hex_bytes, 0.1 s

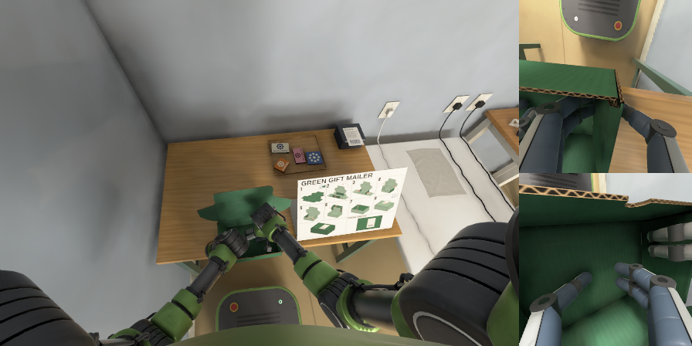R -29 990 270, -47 88 -9, -87 -48 -13, 32, tips 0 -28 147, 12 21 146, -12 21 147. L -145 991 218, 3 99 14, -99 5 -15, 20, tips 0 18 143, 12 -20 146, -12 -19 146. Base. Camera 1023, 0 86 51, 100 0 0

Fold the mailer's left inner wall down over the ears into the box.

8008008008008008009EE80080F7FE8008008008008008008038087FF78E7E880FF5580080080080080C7F480080E7F48027FE7FD
